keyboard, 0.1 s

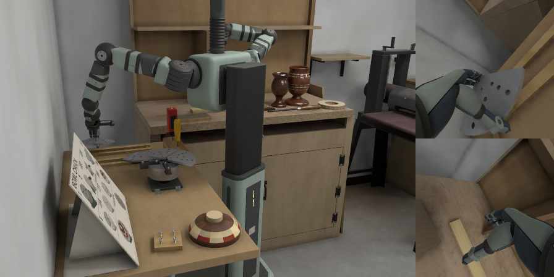R -3 328 2138, 1 100 1, -63 -1 78, 81, tips 13 -10 103, 18 89 104, 3 90 105, -11 90 102. L -521 594 1719, -3 100 7, 31 8 -95, 81, tips 14 19 98, 18 -99 99, 4 -98 101, -11 -95 98. Base. Camera 654, 0 32 95, 100 -1 0

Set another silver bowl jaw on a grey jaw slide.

L> r2
